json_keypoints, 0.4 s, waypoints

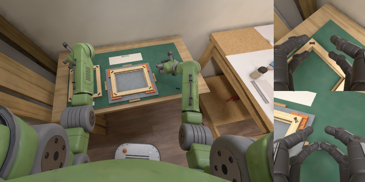R 632 -125 97, 62 41 -67, 55 -83 0, 20, tips 18 -18 146, 18 18 147, -18 8 146, -18 -8 146. L 605 426 143, 38 63 -68, 85 -53 -1, 40, tips 18 28 147, 18 -28 147, -18 -28 147, -18 28 147. Base. Head 3 62. Camera 97 4 737, 47 2 -88, 5 -100 0
{"right": {"points": [558.1, -174.8, 177.6, 621.3, -108.6, 97.4, 643.7, -142.3, 97.4], "thumb": [18.4, -18.4, 146.5], "index": [18.4, 18.1, 146.7], "middle": [-18.4, 8.4, 146.1], "ring": [-18.4, -8.5, 146.3]}, "left": {"points": [559.0, 351.2, 224.8, 630.2, 410.7, 143.0, 579.5, 442.1, 143.6], "thumb": [18.4, 27.6, 146.7], "index": [18.4, -28.0, 146.8], "middle": [-18.4, -27.8, 147.0], "ring": [-18.4, 27.7, 147.0]}, "base": [0.0, 0.0, 0.000], "head": [0.053, 1.081]}

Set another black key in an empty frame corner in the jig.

{"right": {"points": [606.3, -110.3, 165.3, 638.0, -24.0, 85.6, 671.8, -46.1, 85.3], "thumb": [18.4, -18.3, 146.5], "index": [18.4, 18.4, 146.8], "middle": [-18.4, -3.5, 140.6], "ring": [-18.4, 4.2, 140.5]}, "left": {"points": [559.6, 351.2, 225.4, 630.6, 410.8, 143.7, 580.3, 442.1, 144.2], "thumb": [18.4, 27.6, 146.8], "index": [18.4, -27.7, 146.8], "middle": [-18.4, -28.2, 147.2], "ring": [-18.4, 27.4, 147.0]}, "base": [0.1, -0.1, 0.000]}
